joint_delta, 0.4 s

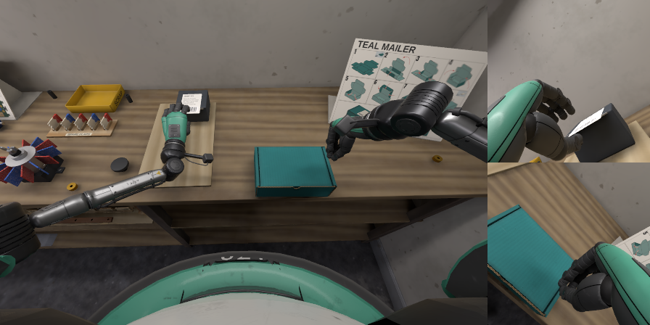R joints 12 70 -20 134 52 -75 39, 373 -239 1036, -14 -2 -99, 97 18 -14, 0, tips 15 41 124, 22 51 126, 5 50 124, -12 51 121, -28 87 109. L joints 35 41 -73 85 -68 -56 125, 597 187 966, 87 2 -50, -50 -2 -87, 31, tips 15 -24 124, 21 -70 125, 4 -70 125, -13 -71 122, -27 -72 109. Torso joints 390. Base. Head -1 55. Camera 80 -2 1437, 56 -1 -83, -2 -100 0

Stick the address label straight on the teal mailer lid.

R500500500499501501499501t501503499i499498499m500500500r500500500l500501500 L529440501385472537550501t500500500i500500500m500500500r500500500l500500500 B500500500
